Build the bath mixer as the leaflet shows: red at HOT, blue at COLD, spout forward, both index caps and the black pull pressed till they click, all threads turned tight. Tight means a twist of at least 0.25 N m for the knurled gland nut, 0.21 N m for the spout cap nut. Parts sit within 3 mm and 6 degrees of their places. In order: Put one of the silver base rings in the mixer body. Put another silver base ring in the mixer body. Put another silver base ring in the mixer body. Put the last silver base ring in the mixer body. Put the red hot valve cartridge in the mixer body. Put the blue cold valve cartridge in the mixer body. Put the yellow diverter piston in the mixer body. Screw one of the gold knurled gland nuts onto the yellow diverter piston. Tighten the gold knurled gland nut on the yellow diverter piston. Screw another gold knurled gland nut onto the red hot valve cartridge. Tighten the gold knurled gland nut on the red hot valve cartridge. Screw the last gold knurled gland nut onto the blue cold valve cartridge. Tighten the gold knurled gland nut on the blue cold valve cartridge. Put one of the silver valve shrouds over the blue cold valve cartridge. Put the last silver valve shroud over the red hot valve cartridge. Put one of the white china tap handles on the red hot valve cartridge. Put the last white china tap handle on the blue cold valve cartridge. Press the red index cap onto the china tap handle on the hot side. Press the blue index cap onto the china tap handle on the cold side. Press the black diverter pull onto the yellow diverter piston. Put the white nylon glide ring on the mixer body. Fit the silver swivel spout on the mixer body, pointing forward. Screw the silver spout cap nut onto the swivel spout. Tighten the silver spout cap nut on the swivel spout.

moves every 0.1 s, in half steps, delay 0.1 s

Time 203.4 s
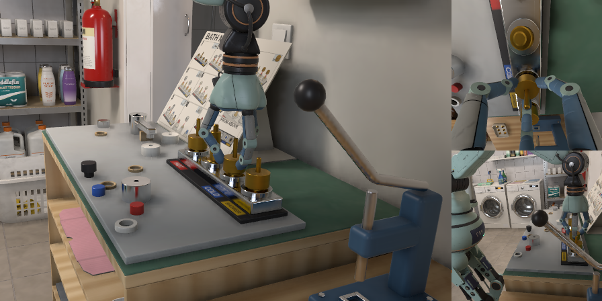C516 R507561448499600500598501478033t500476645i521513646m479512646e429463439

R500498502500608500500
R500498502500612500500
R500498500502612500500
R502498500502612500500
R502498500500614500500t500528484i461479471m536478471
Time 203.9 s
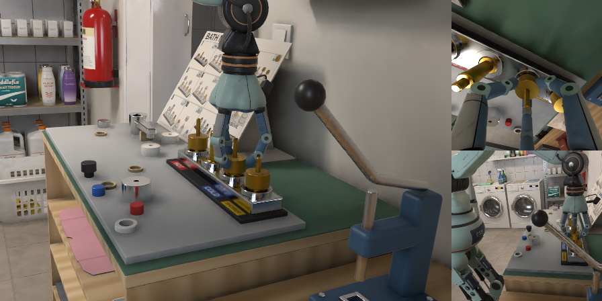C516 R507561449500600500530500405033t500476645i522513646m480512646e429462439

R500498500500612500500
R500498500500612500500
R500498500500612500500
R500498500500612500500
R500498500500604498500t500522489i469484481m529483481
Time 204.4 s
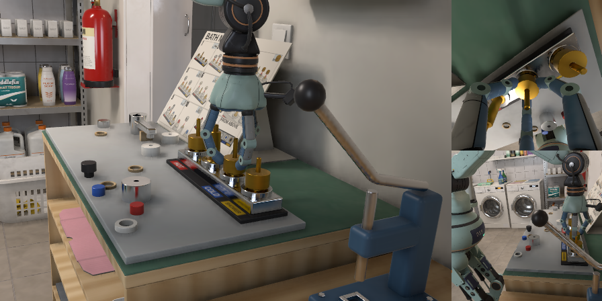C516 R507561449500600500432499427033t500476645i521513646m479512646e429463439

R500498500500564498500t500508497i488494495m511493495
Rt500499500i501500500m499500500
R500498500502504500500t500497500i502501500m498501500
Rt500497500i502501500m498501500
hold
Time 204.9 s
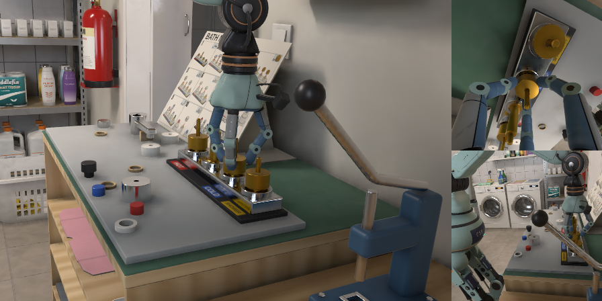C516 R507561449500600500405500469038t500473645i524514646m477513646e429462439

Rt500500499
R500500500498492500500t500501500
R500500500498456500500t500501500
R500500500500416500500
R500500500500398500500
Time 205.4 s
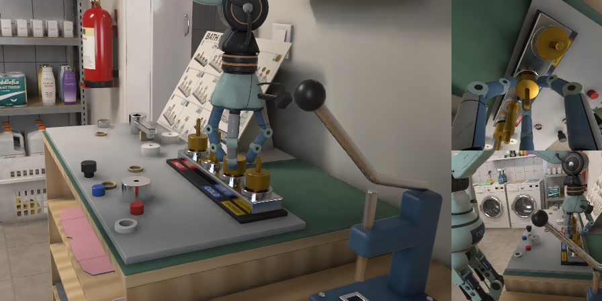C516 R508561449500600500410500456040t500472645i524515646m476514646e429462439

R500500498500396500500
R500500500500394500500
R500500500498396500500
R500500500498394500500
R500500500500394500500
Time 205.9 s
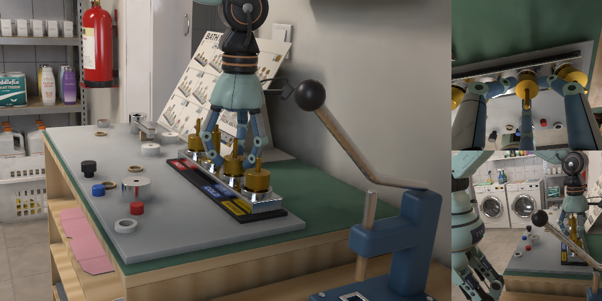C516 R507561449500600500487500401040t500473645i525515646m476514646e429462439

R500500500500396500500
R500500500500396500500
R500500500500394500500
R500500500498394500500
R500500500498396500500
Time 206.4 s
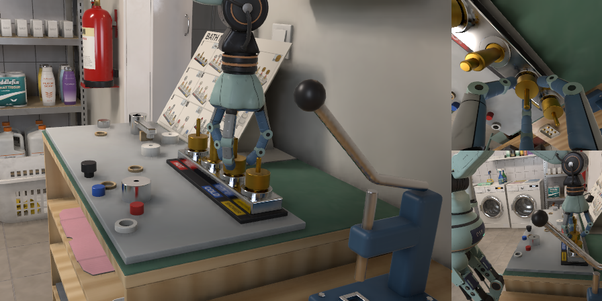C516 R507561449500600500576500435040t500473645i525515646m476514646e429462439

R500500500500394500500t500497501i497498500m499501500
R500500500500396500500
R500500500498402500500i497498500
R500500500498438500500t500505499i493496498m508496498
R500500500500478500500t500519493i478487488m524486488
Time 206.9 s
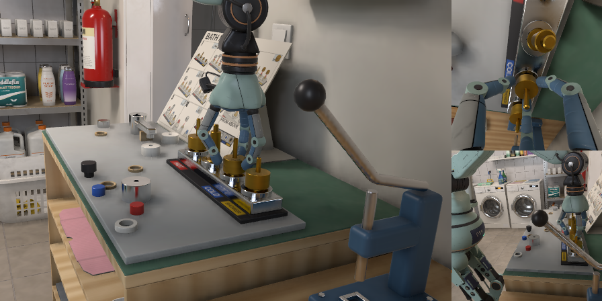C516 R507561449500600500597500526041t500470646i523514646m475515646e429462439

Rt500529485i466480475m535480476
Rt500529484i464478472m537479473
hold
hold
hold
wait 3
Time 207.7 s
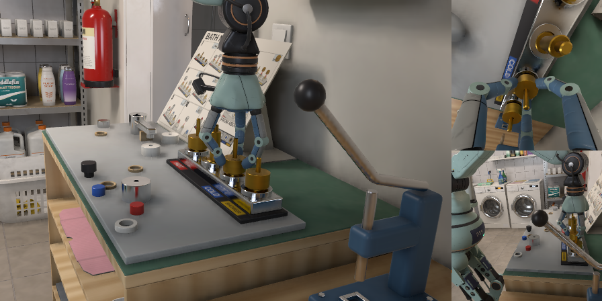C516 R508561449500600500594500535033t500475645i520513645m479512645e429462439

R498496498500546500500
R498496498500594500500
R498498500502610500500
R498498500502612500500
R498496500502614500500
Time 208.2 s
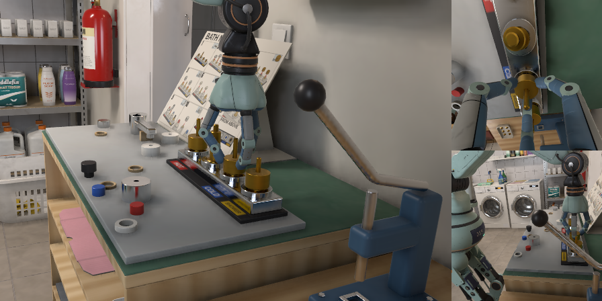C516 R508561448500600500596500471033t500475644i521512645m480513645e429462439

R498496500500612500500
R498498500500610500500i463481472m534479474
R498498502502614500500
R500496502502610500500
R500496500500604500500
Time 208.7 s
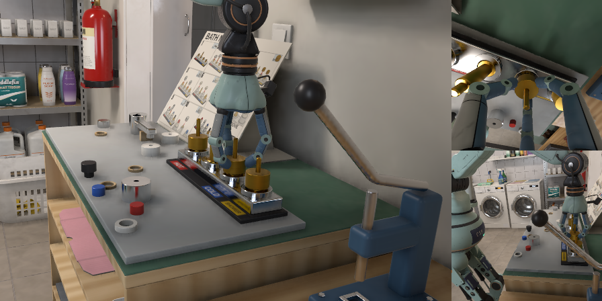C516 R507561448500600500521500402033t500475645i521512645m480513645e429462439

R500496500500564500500
Ri461483472m532477474
Ri460485473m530475475
R502496502500502500500
Ri459486472
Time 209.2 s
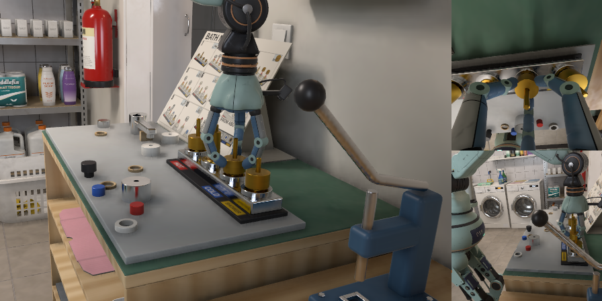C516 R507561448500600500484500401033t500475645i523510645m482515645e429462439

hold
R502496500500504498500i459486471m529474475
R502496500500518498500
R502496500502530500500
R502496500502524500500
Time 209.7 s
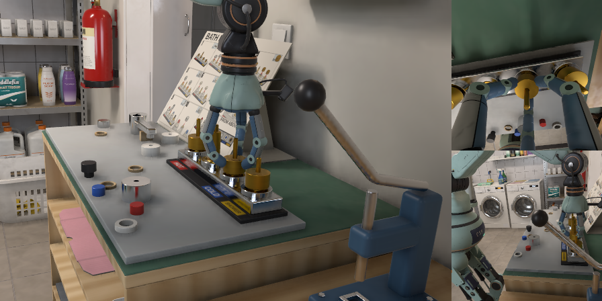C516 R507561448500600499478499402033t500475644i523510645m482515645e429462439

Rt501527485i458487471m529473475
hold
Rt501527485i457489471m528472475
R502496500500504500500
R502498500500514500500
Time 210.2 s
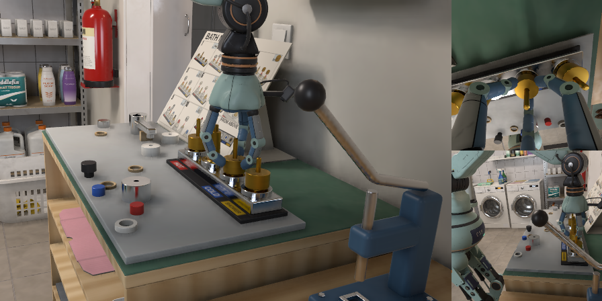C516 R507561448500600500469500405033t500475644i523510645m482515645e429462439

R500498500500524500500t501527485m528471474
R500496500500518500500
Rt501527485i457491471m527470474
hold
Rt501527485i456491470
hold
Rt501527485i456492470m527469474
R502496500
Rt501527485i455492470m526468474
Rt501527485
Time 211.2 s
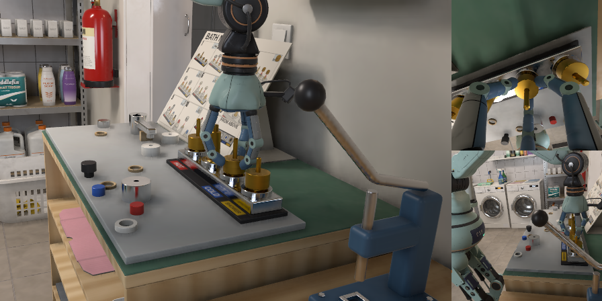C516 R507561448500600500460500408033t500475644i522510645m482515645e429462439

Rt501527486i455493470
Rt501527486
Rt501527486m527468474
Rt501514494i474491487m516481489
Rt500499500i500499500m501500500
Rt500498500i502501500m499501500
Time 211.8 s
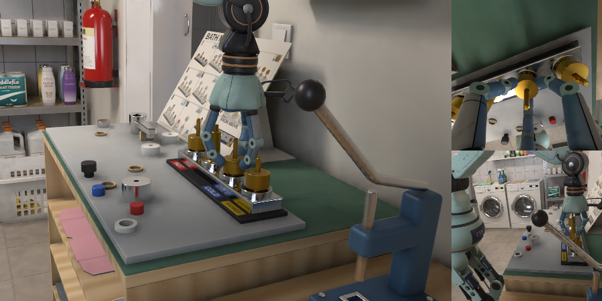C516 R507561448500600500460500408034t500475645i522510646m481515645e429462439

Rt500498500m499500500
R500498500500504500500
hold
hold
Rm500498499
hold
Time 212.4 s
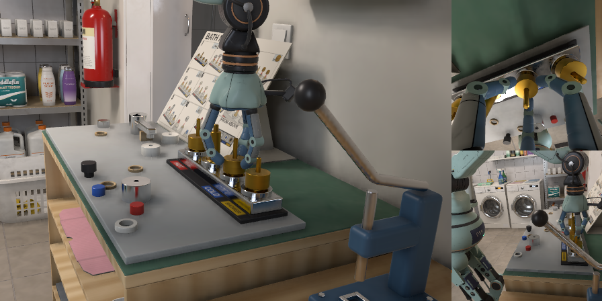C516 R508560448500600500458500409039t500472645i524512646m478516645e429462439

Rm501498499
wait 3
R500504502
Rm502498499
hold
R500500500t500502500
hold
R500496500
R500476500
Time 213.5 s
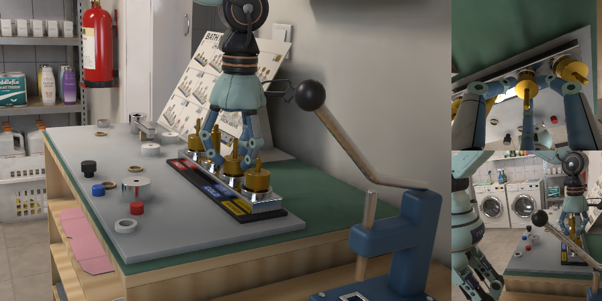C516 R507561448500600500458500409038t500473645i525512646m479516645e429462439

R498458500500498500500t500502499
R492460498500492500500
R482476495500484500500t500494501i506505501m492503502
R466490489500468500500t500490502i508506501m489505502
R449500484500450500500t500490502i507506501m489504502
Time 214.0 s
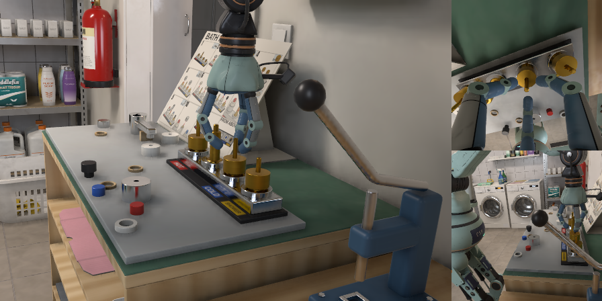C516 R505553448500600500464500407038t500473645i525513646m479515645e426457438

R431510479500434500500t500494501
R415518475498420502500i502502500
R409520474498414502500
R413520474500416500500t500499500
R413522474500416500500
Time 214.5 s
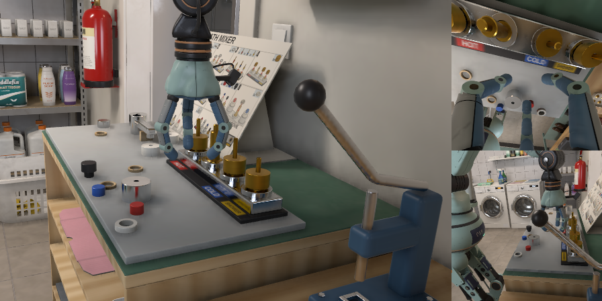C516 R486556443500600500527500404058t500463646i532519647m468519647e415443436

R417522475498422502500
R437518483498440502500
R460516490500460502500
R480510495500480502500
hold
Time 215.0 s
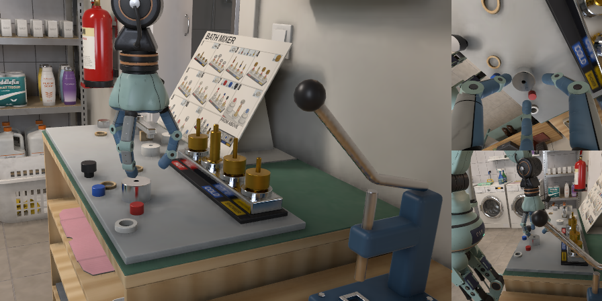C516 R467561437500600500578500437059t500463647i532519647m468519647e407436434

hold
hold
R500516498
R500532498t500505500i496498500m504497500
R500536498
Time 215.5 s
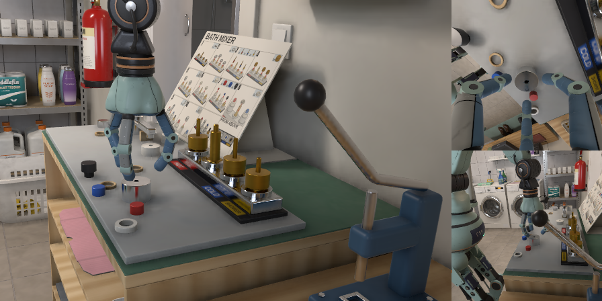C516 R466563437500600500579500439059t500463647i533519647m468519647e408436434

R500530500t500505500i496498500m504497500
R500518500t500505500i496497500m505498500
Rt500505500i496497500m505498500
R500500500t500500501i496497500m505498500
Rt500503499i496498499m504497499
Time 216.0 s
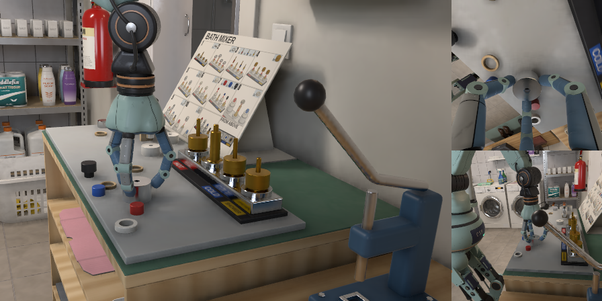C516 R466569437500600500579500439046t500470647i528516647m474516647e412439434

Rt500508497i490495496m510494496
Rt500513495i484491493m515490493
Rt500514495i483491493m517490492
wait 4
R512476504500484500500
R526452507500466500500
R545446514500440500500
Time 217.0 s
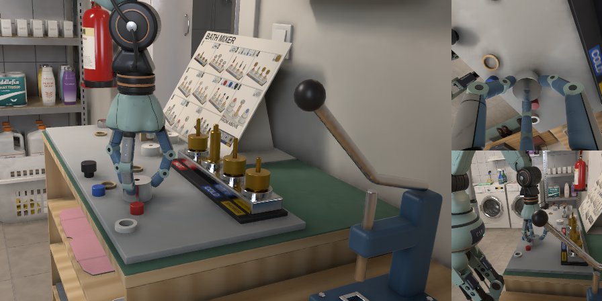C516 R467568437500600500582500443043t500471646i526515646m475515646e411439434

R561448520500416500500
R573446521500402500500
R573446521500402500500
R573446523500400500500
R571448521498400500500
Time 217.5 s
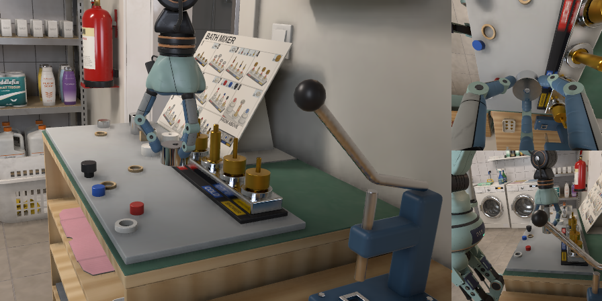C516 R484552442500600500599500516043t500471646i526515646m475515646e413440435

R573448521498400498500
R571452521500406498500
R553472516500428500500
R538492510500446500500
R530506509500458500500
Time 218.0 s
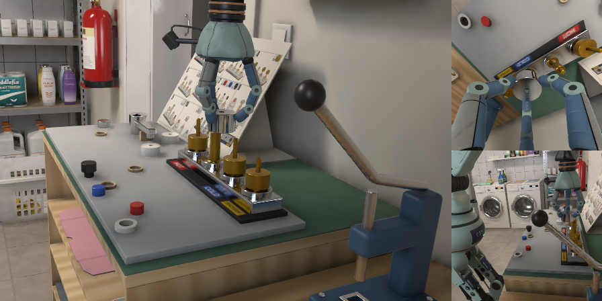C516 R502540447500600500552500585043t500471646i526515646m475515646e421449437

R526510509500464498500
R516506505500478498500
hold
hold
hold
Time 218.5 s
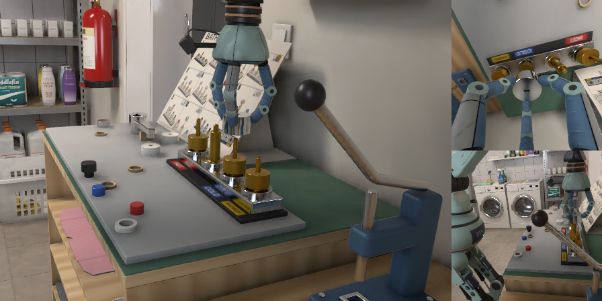C516 R508541449500600500528500596043t500471646i526515646m475515646e425455438

R500510500
R500522500
R500536500
R500542500
R500536500
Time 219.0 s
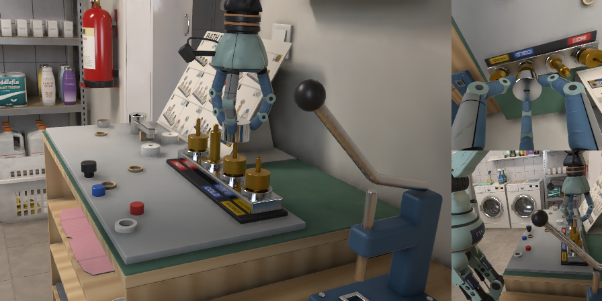C516 R507546448500600500528500596043t500471646i526515646m475515646e425456438

R500524500
R500526500
R500534500
R500540500m515490493
R500536500
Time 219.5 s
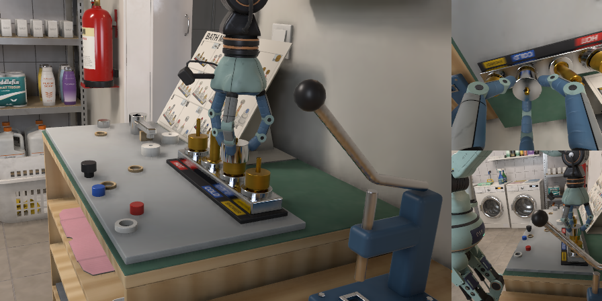C516 R507555448500600500528500596043t500471646i526515646m475515646e428460439

R498520500
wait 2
R500500500
Rt500510497i488493496m512492495
Rt500503499i496498499m504497499
Rt500499500i501501500m499501500
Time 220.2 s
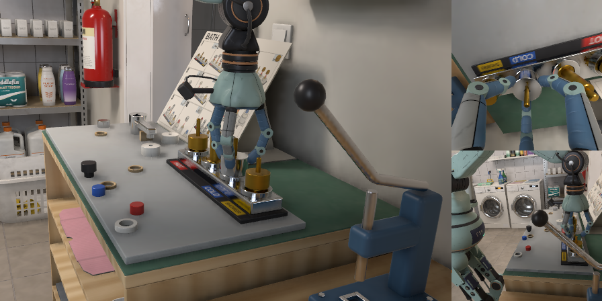C516 R507560448500600500528500596045t500470646i526515646m474515647e429462439

Rt500497500i503502500m497502500
Rt500496500i504502500m497502500
hold
Ri501501500m498501500
Rt500499500
Rt500499500m499501500
Ri501500500
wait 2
R498470502
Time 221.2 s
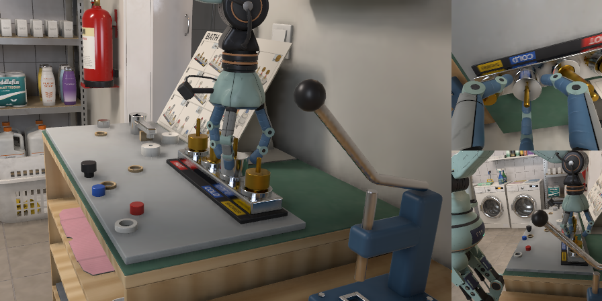C516 R507560448500600500528500596054t500465647i530518646m470517647e429462439

R496438508t500498500i502501500m498501500
R489426520
R481432533t500498500m498501500
R479452535
R479476537
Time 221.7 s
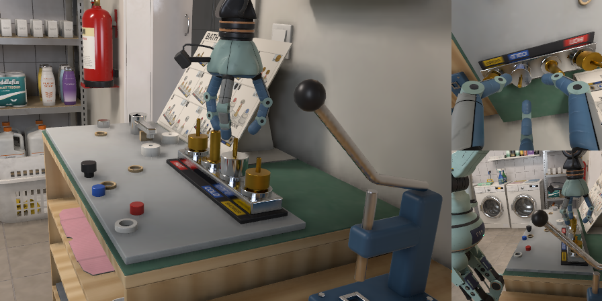C516 R505546453500600500528500596058t500463647i532519646m468518647e424455440

R470494555
R459500578
R452506590
R450510594
R448512594
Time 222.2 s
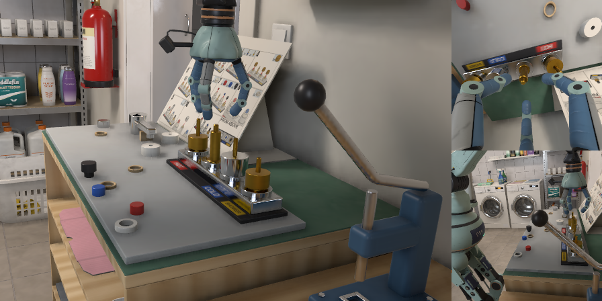C516 R496543470500600499528500596059t500463647i532519646m467518647e418449448

R448514596
R448514594
R450516592
R450516594
R448516596
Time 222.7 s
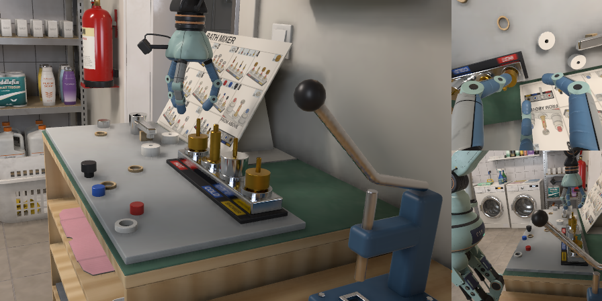C516 R482547496500600499529501596059t500463647i532519646m467518647e412449459

R450516594
R448516594
R448516594
R448516594
R450516594502500500500
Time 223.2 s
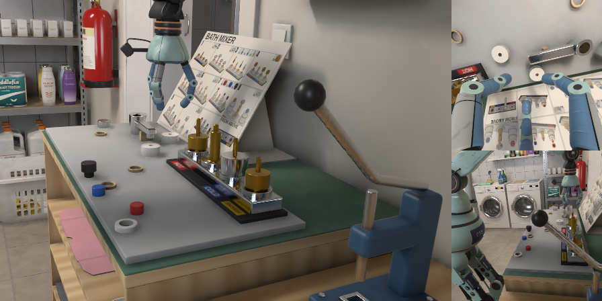C516 R468551522500600499528501596059t500463647i532519646m467518647e407453472

R448516596
R448516594
R450516592
R453516584
R461514570
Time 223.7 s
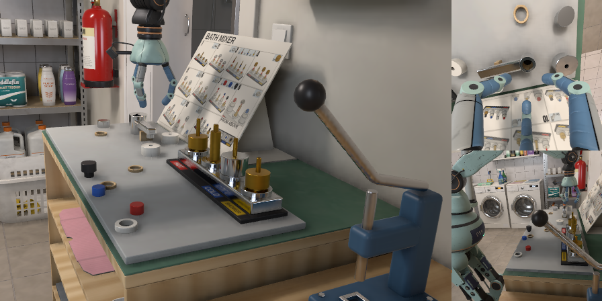C516 R455556548500600499528501596059t500463647i532519646m467518647e402462486

R472514553
R480518539
R481522535
R481524535
R487516523
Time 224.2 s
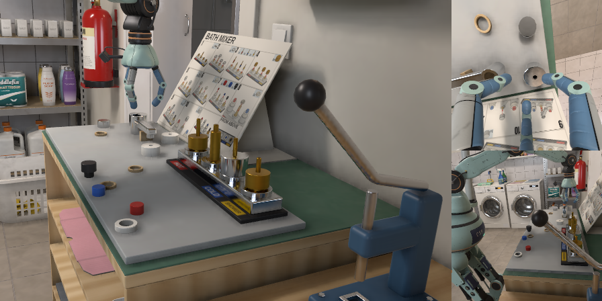C516 R447560562500600499528501596059t500463647i532519646m467518647e399472495

hold
hold
hold
R502516500
R502530500t500505500i496498500m505498500
